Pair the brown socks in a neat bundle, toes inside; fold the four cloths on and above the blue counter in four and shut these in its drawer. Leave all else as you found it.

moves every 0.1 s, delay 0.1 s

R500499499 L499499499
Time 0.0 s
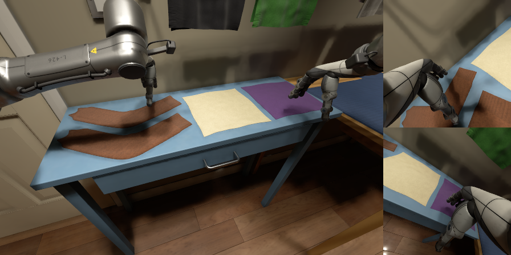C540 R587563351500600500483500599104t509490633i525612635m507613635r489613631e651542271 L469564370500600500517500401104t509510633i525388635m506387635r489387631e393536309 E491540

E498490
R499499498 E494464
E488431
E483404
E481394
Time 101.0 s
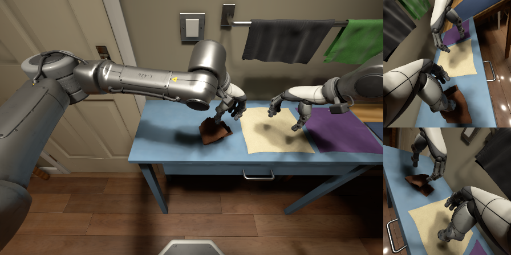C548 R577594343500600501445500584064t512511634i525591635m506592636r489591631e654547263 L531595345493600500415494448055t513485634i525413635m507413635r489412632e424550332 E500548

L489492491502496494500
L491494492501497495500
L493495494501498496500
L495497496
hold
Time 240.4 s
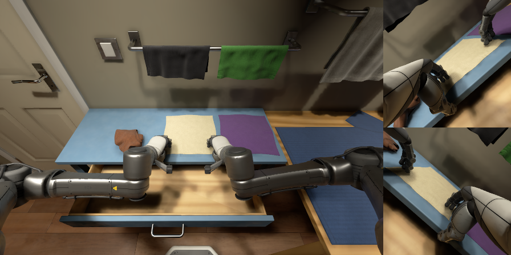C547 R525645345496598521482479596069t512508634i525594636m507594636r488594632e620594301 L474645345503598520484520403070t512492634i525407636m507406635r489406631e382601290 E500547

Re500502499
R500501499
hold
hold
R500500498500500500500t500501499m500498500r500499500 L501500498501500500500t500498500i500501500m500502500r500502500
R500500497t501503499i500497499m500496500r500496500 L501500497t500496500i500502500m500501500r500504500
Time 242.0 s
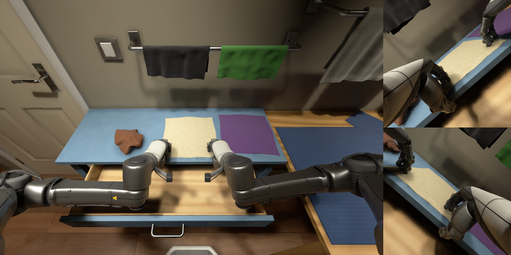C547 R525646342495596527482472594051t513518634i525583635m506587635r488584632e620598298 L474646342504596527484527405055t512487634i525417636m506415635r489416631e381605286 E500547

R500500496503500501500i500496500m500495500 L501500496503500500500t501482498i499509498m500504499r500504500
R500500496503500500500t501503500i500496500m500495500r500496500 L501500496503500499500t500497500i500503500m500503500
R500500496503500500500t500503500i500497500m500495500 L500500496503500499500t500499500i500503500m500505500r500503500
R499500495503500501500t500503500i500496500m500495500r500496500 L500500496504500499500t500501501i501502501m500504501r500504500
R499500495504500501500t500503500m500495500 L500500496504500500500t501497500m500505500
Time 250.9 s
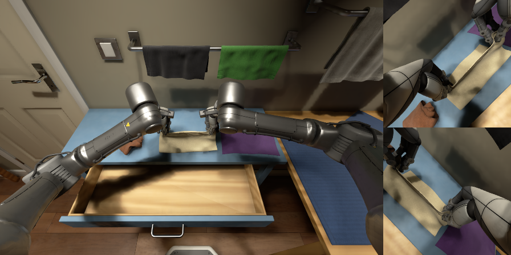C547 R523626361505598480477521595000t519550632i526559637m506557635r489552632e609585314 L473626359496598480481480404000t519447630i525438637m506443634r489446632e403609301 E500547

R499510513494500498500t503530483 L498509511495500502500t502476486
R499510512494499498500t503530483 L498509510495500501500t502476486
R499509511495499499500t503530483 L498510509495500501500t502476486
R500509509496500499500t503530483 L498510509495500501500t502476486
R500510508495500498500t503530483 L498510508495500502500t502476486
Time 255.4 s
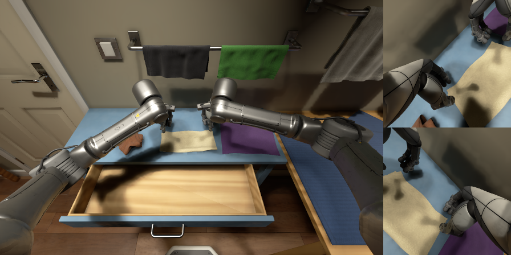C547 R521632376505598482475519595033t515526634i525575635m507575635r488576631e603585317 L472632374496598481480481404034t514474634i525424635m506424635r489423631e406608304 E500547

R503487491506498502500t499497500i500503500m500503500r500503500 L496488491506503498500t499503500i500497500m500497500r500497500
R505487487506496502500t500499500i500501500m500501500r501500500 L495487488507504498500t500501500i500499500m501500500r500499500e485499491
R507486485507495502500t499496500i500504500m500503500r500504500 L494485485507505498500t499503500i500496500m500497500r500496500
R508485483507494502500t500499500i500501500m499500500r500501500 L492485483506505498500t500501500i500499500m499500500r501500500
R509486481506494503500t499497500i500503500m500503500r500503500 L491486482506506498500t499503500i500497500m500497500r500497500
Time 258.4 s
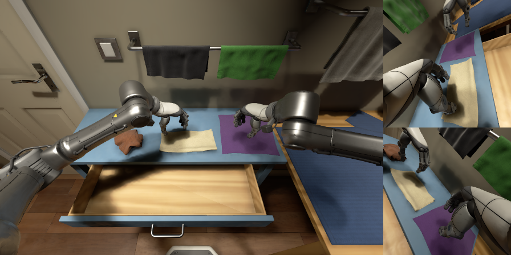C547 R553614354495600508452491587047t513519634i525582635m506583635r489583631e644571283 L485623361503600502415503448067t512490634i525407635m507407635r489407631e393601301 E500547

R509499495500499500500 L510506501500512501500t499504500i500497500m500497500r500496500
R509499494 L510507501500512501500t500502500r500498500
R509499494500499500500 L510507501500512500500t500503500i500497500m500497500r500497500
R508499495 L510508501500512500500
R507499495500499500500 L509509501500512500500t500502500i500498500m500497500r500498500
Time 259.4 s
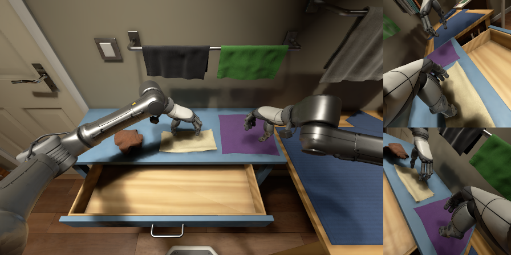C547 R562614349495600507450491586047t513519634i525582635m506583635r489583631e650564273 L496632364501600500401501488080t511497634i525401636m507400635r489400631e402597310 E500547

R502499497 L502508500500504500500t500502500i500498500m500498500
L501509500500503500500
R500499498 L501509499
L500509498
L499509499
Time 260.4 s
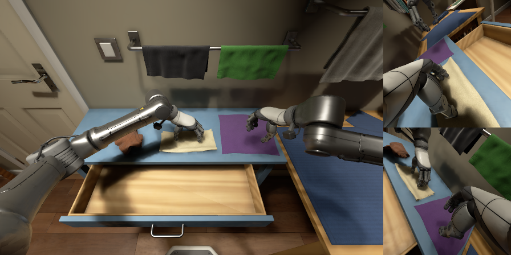C547 R563614349496600507450492586047t513519634i525582635m506583635r489583631e651563271 L497642364501600500400501495085t510500634i525398636m507398635r489398631e405601310 E500547

L499502499
hold
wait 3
R498499499 L498500499
hold
L498500499
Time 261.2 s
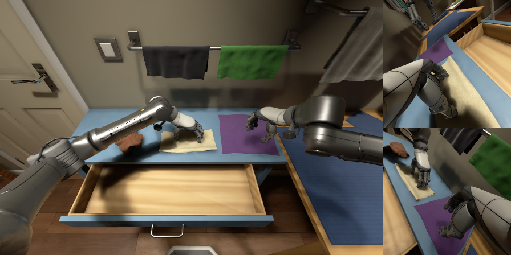C547 R563614349496600507450491586047t513519634i525582635m506583635r489583631e651563272 L497644364501600500400501496086t510500634i525398636m507398635r489398631e405601309 E500547

hold
Lm499501500
Lt500498500i500501500m500501500r500502500
Lt500493500i499504500m500503500r500505500
L499501500t500491500i499506500
L499501500500499500500t500493500m500504500r500504500
L499501499500497500500t500496500i500503500m500505500r500504500
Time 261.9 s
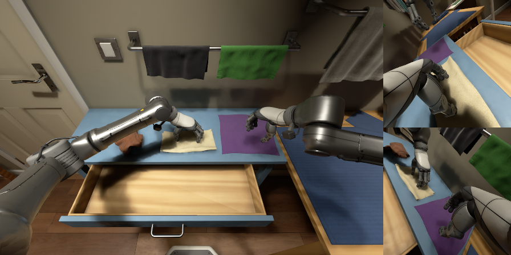C547 R563614349496600507450491586047t513519634i525582635m506583635r489583631e651563272 L497644364501600500400501495077t511494634i524403636m507399635r489403631e405601309 E500547

L498501500500495500500t500498500r500505500
L498501501500493500500t500499500i500502500m500504500r500504500
L498501501500490500500r500503500
L498501502500488500500m500503500r500502500
L498501502500486500500r500502500
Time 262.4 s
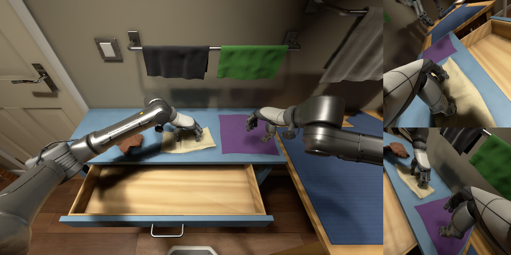C547 R563614349496600507450491586047t513519634i525582635m506583635r489583631e650563272 L497644365501600500401501483071t512492634i524405635m507403635r489409631e404603308 E500547

L498501502500485500500i500501500r500502500
L498501502500484500500
L498501503501483500500
L498501503501482500500r500501500
L498501503500482500500m500501501
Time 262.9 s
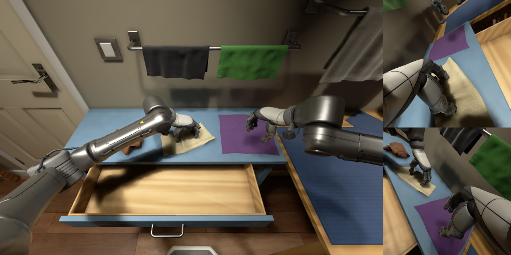C547 R563614349496600507450491586047t513519634i525582635m506583635r489583631e650563272 L496644367501600501410501456070t512492634i525406635m507405635r489411631e404607304 E500547

L498501502500482500500
L498501502500483500500
L498501502500484500500
L498501502500485500500
L498501502500485501500
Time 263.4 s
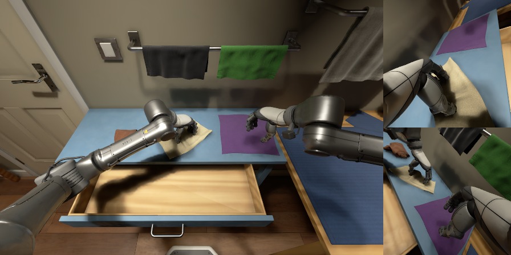C547 R563614349496600507450491586047t513519634i525582635m506583635r489583631e650563272 L495644369501600500428501431070t512492634i525407635m507406635r489411631e407614300 E500547

L499501502500485501500
L499501502500485500500
L498501502500485500500
L498501503500484501500
L498501503500484501500
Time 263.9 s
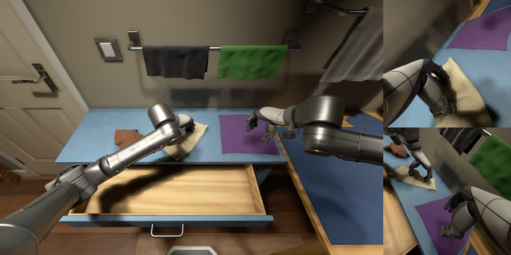C547 R563614349496600507450491586047t513519634i525582635m506583635r489583631e650563272 L495644370501600501448501414070t512492634i525407635m507406635r489411631e413619297 E500547

L498501502500484500500
L498501502500484500500m499500500
L499501502500484501500
L499501502500485501500
L498501501500486500500
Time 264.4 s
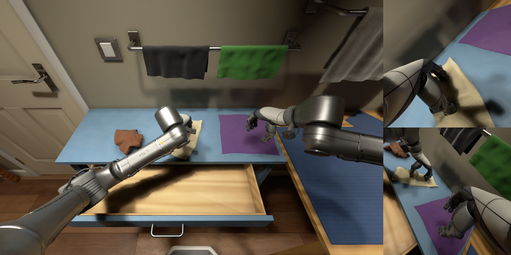C547 R563614349496600507450491586047t513519634i525582635m506583635r489583631e650563272 L494644372500600501475501403069t512492634i524407635m507406635r489411631e420623296 E500547

L498501501500486500500
L499501501500488500500
L500501501500489500500
L499501501500491500500
L499501500500493500500
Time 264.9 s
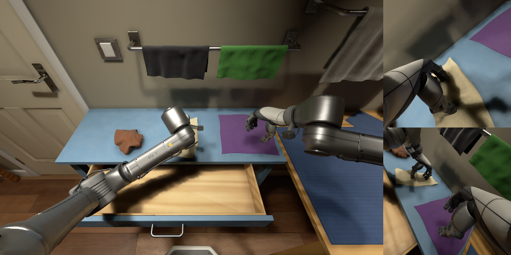C547 R563614349496600507450491586047t513519634i525582635m506583635r489583631e650563272 L494644373500600501496501400070t512492634i524407635m507406635r489411631e427625296 E500547

L499501500
hold
hold
L499498499
L499494499r500498500
L499490499t499503500i500496500m500496500r500493500
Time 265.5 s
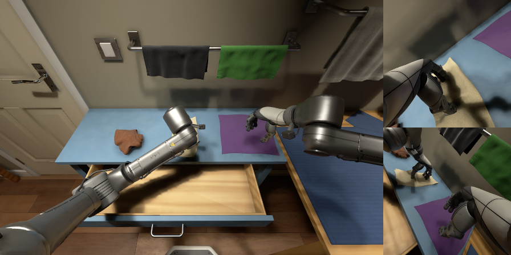C547 R563614349496600507450491586047t513519634i525582635m506583635r489583631e650563272 L494643373500600501501501400070t512492634i524407635m506406635r489411631e429625296 E500547

L499488498t500502500i500498500m500498500r500493500
L500488498500500500500t499505500i500495500m500495500r500492500
L500489498t500502500i500498500m500499500r500496500
L499491496
L499494492502500500500i500501500m500502500r500502500
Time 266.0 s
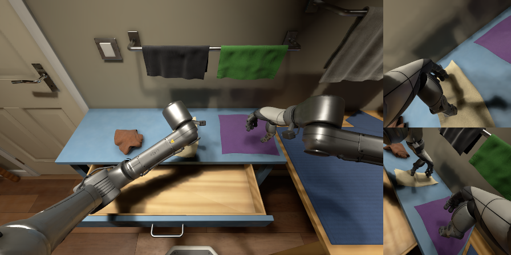C547 R563614349496600507450491586047t513519634i525582635m506583635r489583631e650563272 L494638372500600501501501400078t511496634i524402636m506402635r489402631e429624297 E500547

L499495487503501500500m500501500e494503496
L499495482504501500500t500492500i500504500m500502500r500504500e492504493
L499495478505501500500t500500499i500501500r500501500
L500496475506502500500t500498500i500503500m500505500r500503500
L500496473506502500500t500498500i500504500r500503500
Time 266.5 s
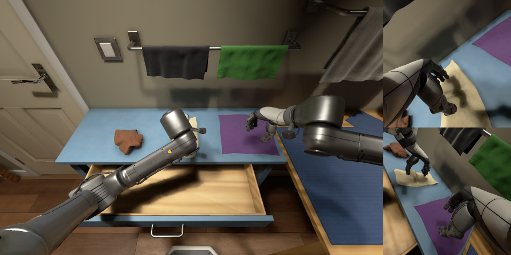C547 R563614349496600507450492586047t513519634i525582635m506583635r489583631e650563272 L494636364500600508499508400072t511493634i524405636m506404635r489405631e427626294 E500547

L500496472507502499500t500490500i500505500m500502500r500505500
L500497471507502499500t500499500i501500500m500501500r500501500
L499498472507502500500t500499500i500502500m500504500r500503500e491508485
L499498473506501500500t500498500i500504500m500505500r500504500e491506487
L500499476505501500500t500493500i500504500m500501500
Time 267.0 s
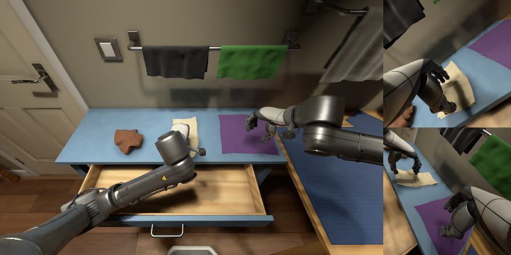C547 R563614349496600507450491586047t513519634i525582635m506583635r489583631e650563272 L494634350501598522496522402063t512489634i525409636m506410635r489410631e422632284 E500547

L500499479504501500500t501480497i500510499m500504499r500504500
L499499483504501500500t500499500i500502500m500503500r500502500
L499500490t500499500i500502500m500502500
Lt499507501i500498500m500501500r500501500
Lm500501500
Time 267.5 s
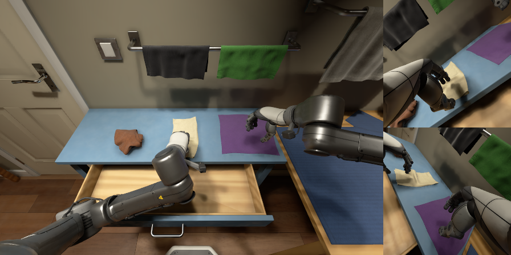C547 R563614349496600507450491586047t513519634i525582635m506583635r489583631e650563272 L494634343501596528495528404049t514480634i525416635m506414635r489414631e419634278 E500547

hold
Le497497504
Lt500501500e486485519
Le475471534
Le473462542
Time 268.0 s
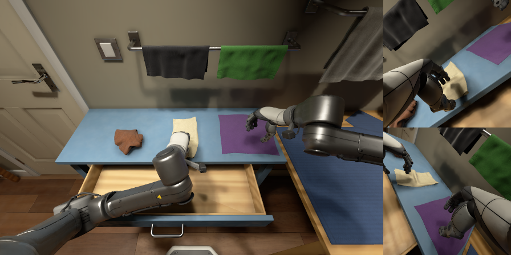C547 R563614349496600507450491586047t513519634i525582635m506583635r489583631e650563272 L495634343501596528495528404052t513483634i525415635m506415635r489415631e417632282 E500547

L499499499e476458542
R499499499 Le481456541
Le485453540
Le489451538
Le493449536
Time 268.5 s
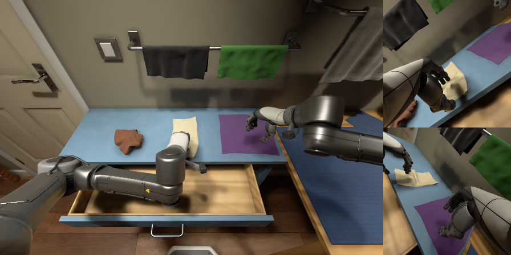C547 R563614349496600507450492586047t513519634i525582635m506583635r489583631e650563272 L495634342501596528495529404052t513483634i525415635m506415635r489415631e406610302 E500547

Le498449533
Le502448531
Le503460522
hold
hold
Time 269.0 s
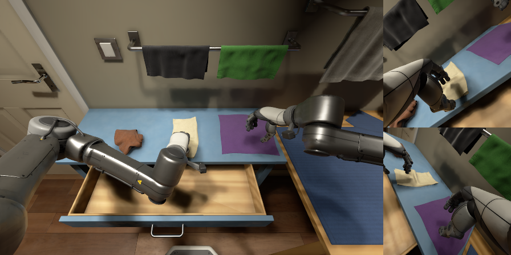C547 R563615349496600507450492586047t513519634i525582635m506583635r489583631e650563272 L495634342501596528495528404052t513483634i525415635m506415635r489415631e405585318 E500547

L498499499
hold
Lr500499500
L498502499500502500500
L495506499500503500500t500501500m500499500
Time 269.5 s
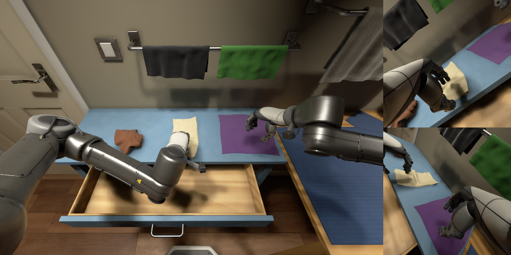C547 R563615349496600507450491586047t513519634i525582635m506583635r489583631e650563272 L494634342502596528494528404052t513483634i525415635m506415635r489414631e405585319 E500547

L493509500500503500500
L492511500500504500500i500499500e489497496
L493512500499504500500e490497496
L495511499e492500496
L497510499e496503497
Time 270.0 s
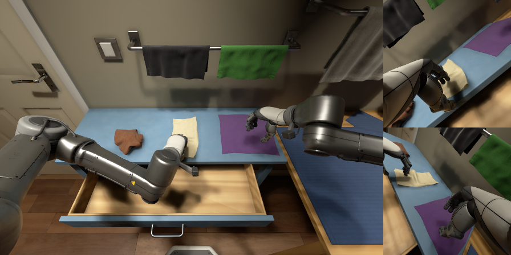C547 R563614349496600507450491586047t513519634i525582635m506583635r489583631e651563272 L492639343503596527488527404054t513484634i525414635m506414635r489414631e401584317 E500547

L498510499e499504498
L499510499
L500509499
L500507499
L499505499t500498500i500501500m500501500r500501500
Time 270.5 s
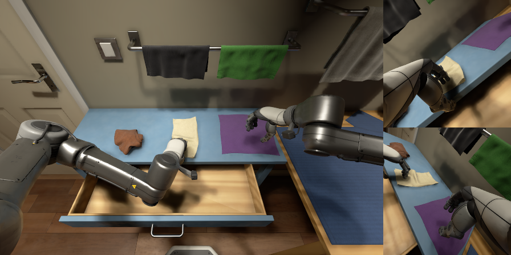C547 R563614349496600507450491586047t513519634i525582635m506583635r489583631e650563272 L491645343503596527488527404054t513484634i525414635m506414635r489414631e400586315 E500547

L499503498501501499500t500497500r500502500
L499501496502501499500t501491499i500505500m500502500r500505500
L499500495503500500500t500498500i500502500r500502500
L500500496503500500500t500498500i500501500m500501500r500503500
L500500496503500499500t501488498i499507499m500504499r500504500
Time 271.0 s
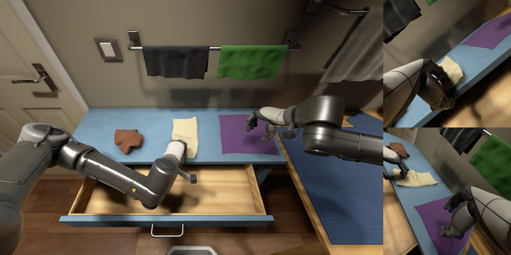C547 R563614349496600507450492586047t513519634i525582635m506583635r489583631e651563272 L491646342504595530488530405046t514479634i525417635m506416635r489417631e400588314 E500547

L500500496503500499500t500499500i500502500m500502500r500503500
L499500496503500500500t500500501i500504501m500504501r500503500
L499500496504500500500t499505501i501503501m500504501r500503500
L499500496504500499500i500505500m500505500r500503500
L500500495504500499500i500505500m500506500r500503500
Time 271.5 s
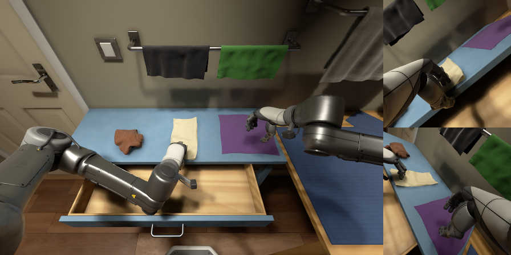C547 R563614349496600507450492586047t513519634i525582635m506583635r489583631e650563272 L491646340504593536488536407040t514477634i525422636m506420636r489423631e401591313 E500547

L500500495505500499500i500504500m500505500r500503500e503503500
L499500495505500499500t500494499i500503499m500501499r500504500
L499501496505500499500t502482496i499509497m500504498r500505500
L499501496506500499500t500498500i500504500m500503500r500502500
L500500495507500499500t500501501m500503501r500502500
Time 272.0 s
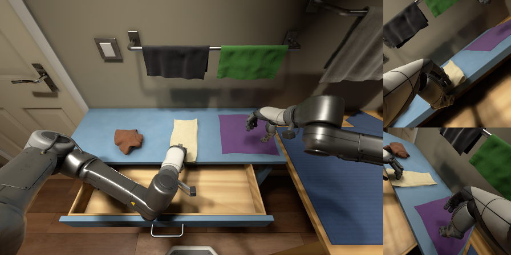C547 R563614349496600507450492586047t513519634i525582635m506583635r489583631e650563272 L492646339506590544488544411023t516467632i524430634m506426634r489429631e401594312 E500547

L500501495507500499500t499502502i500502501m500503501r500503500
L499501496507500499500i500503500m500505500
L499500495507500499500t501496500i500504500m500505500r500504500
L500499495t501495500i500505500m500506500r500504500
L500498496502500500500i500505500m500506500r500504500
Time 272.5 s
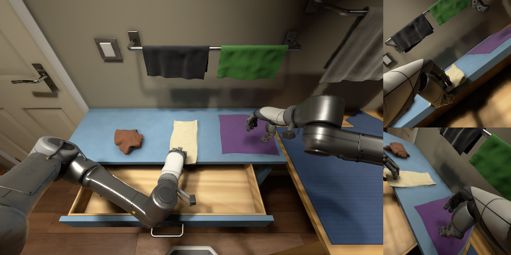C547 R563614349496600507450492586047t513519634i525582635m506583635r489583631e650563272 L492646337507583555489555417021t515469634i525433636m506431636r489433631e403598310 E500547

L500498497t501496500i500505499m500506499r500504500
L499498497t501496500m500505499
Lt501496500i500502500
Lt500493498i499504499m500503499r500503500
Lt502480493i498512496m500507497r500506500
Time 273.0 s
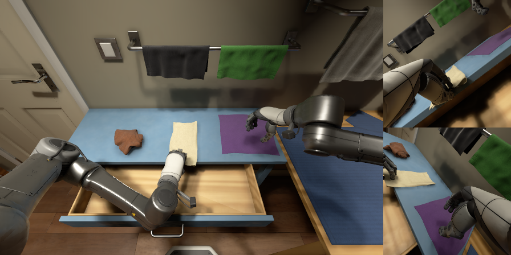C547 R563614349496600507450492586047t513519634i525582635m506583635r489583631e650563272 L492645336507583556489556418008t517462634i525438635m506437635r489438631e403599310 E500547

Lt504469485i497518492m500511495
Lt503471485i497519491m499511495
Lt503471485
L499501499t503471485i498520491m499510496r500501500
Lt503472485i499521491
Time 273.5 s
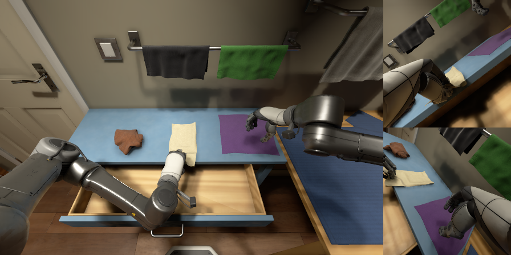C547 R563614349496600507450491586047t513519634i525582635m506583635r489583631e650563272 L492645336507583556489556418000t518455632i522439635m505441634r489444631e403599310 E500547

L499501499t503471485i499522491r500501500
Lt503471485m500510496r500502500
Lt503471485
Lt503471485m500511495r500502500
Lt503471485
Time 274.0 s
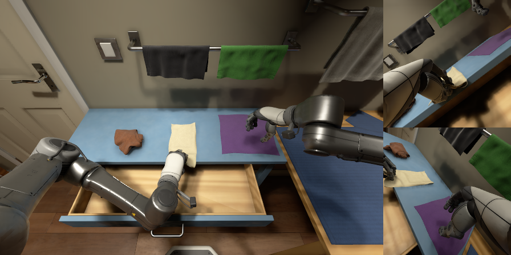C547 R563614349496600507450491586047t513519634i525582635m506583635r489583631e650563272 L492645336507583556489556418000t518453632i529441635m506441635r489446632e403599310 E500547

Lt503471485i492520491
Lt503471485m500512495
Lt503471485r500501500
Lt503471484
Lt503471484m499513494r500502500
Lt503471484
Lt503471484
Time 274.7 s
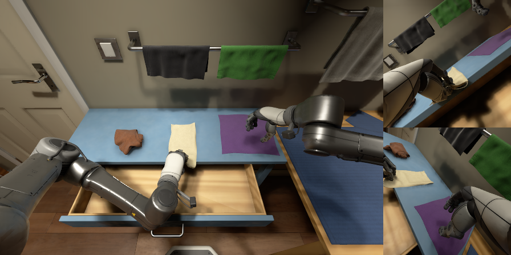C547 R563614349496600507450491586047t513519634i525582635m506583635r489583631e651563272 L492645336507583556489556418000t518452632i530444635m507441635r489447632e403599310 E500547

Lt503471484
Lt503471484
Lt503471484
L500500499499500500500t503471484e502497503
L500497499498500500500t503471484
L500494499497499500500t503470484
L500490498496499501500t503470484
L500487498495499501500t503470484
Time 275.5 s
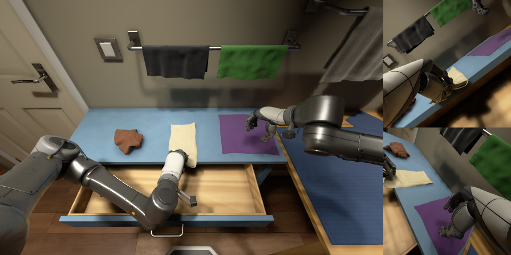C547 R563614349496600507450492586047t513519634i525582635m506583635r489583631e650563272 L492644336507584554490554417000t518452632i530444635m508441635r489448632e403598310 E500547

L500485499495498500500t503470484i490518492
L500485499495498500500t503470484e501491506
L500485499494499501500t503470484
L500485500494499501500t503470484i491520490m498514494
L500486501494499501500t503470484
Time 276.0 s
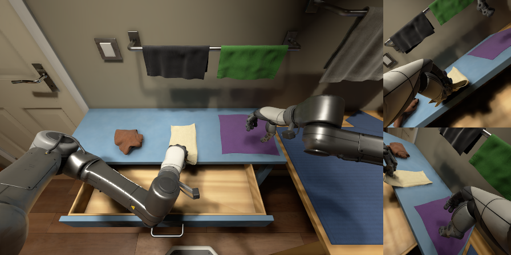C547 R563614349496600507450491586047t513519634i525582635m506583635r489583631e650563272 L492637335504589545491545411000t518452632i529443636m508441636r489448632e404594313 E500547

L499486501494499501500t503470484
L499485502494499500500t503470484i492522490
L499485503493498500500t503470483
L499486504493498501500t503470483i492523489e500486508
L500487504493499501500t503470483i493525488
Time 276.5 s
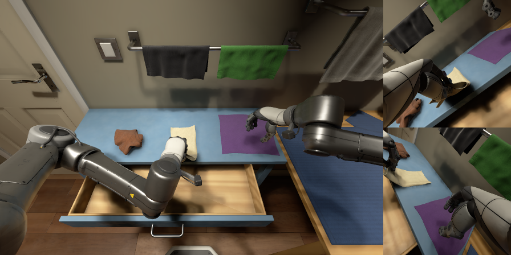C547 R563614349496600507450492586047t513519634i525582635m506583635r489583631e650563272 L492630336503594534493534406000t518451632i527441637m506443636r489448632e403590315 E500547

L500488504493499500500t503470483
L499490505492499500500t503470483
L499491506492499501500t503470483
L499491509492499501500t503470483
L499492511491499500500t503470483
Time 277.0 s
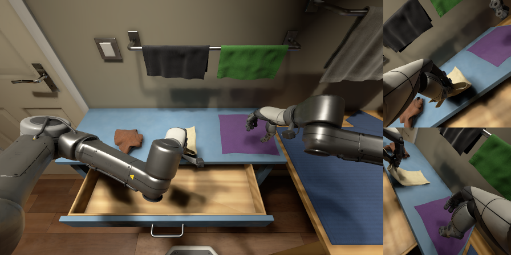C547 R563614349496600507450491586047t513519634i525582635m506583635r489583631e651563272 L492625339501598520494520402000t518451632i527441637m506443636r489448632e403584318 E500547

L499493512491499500500t503470483
L499493514491499500500t503470483e499483505
L499493514491499500500t503470483
L499495513492499500500t503470483
L499496511493499500500t503470483
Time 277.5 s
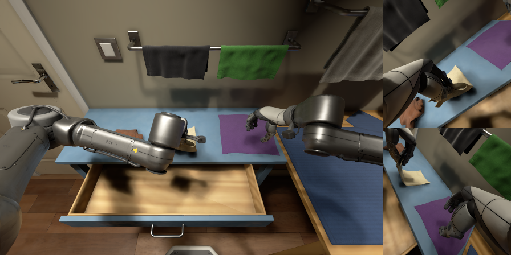C547 R563614349496600507450491586047t513519634i525582635m506583635r489583631e650563272 L492622345500600503496503400000t518451632i527441637m506443636r489448632e402576320 E500547

L499496509495499500500t503470483
L499497506497499500500t503470483
Lt503470483
Lt503470483
Lt503470483
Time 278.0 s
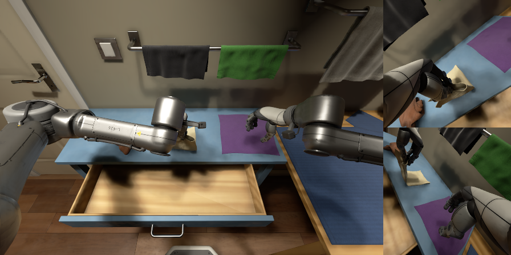C547 R563614349496600507450492586047t513519634i525582635m506583635r489583631e650563272 L492620349500600495498495400000t518451632i527441637m506443636r489448632e402573321 E500547

L499499499t503470483
L499500501499500500500t503470483
L499501505498500500500t503470483
L499502510496500500500t503470483
L499503514495499500500t503470483
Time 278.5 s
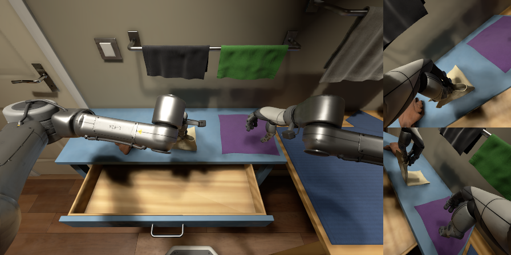C547 R563614349496600507450491586047t513519634i525582635m506583635r489583631e650563272 L492621351500600493498493400000t518451632i527441637m506443636r489448632e402573321 E500547

L499503516495498500500t503470483
L499504516495498500500t503470483
L499505516494499500500t503470483
L499505516494499500500t503470483
L499506515494499500500t503470483
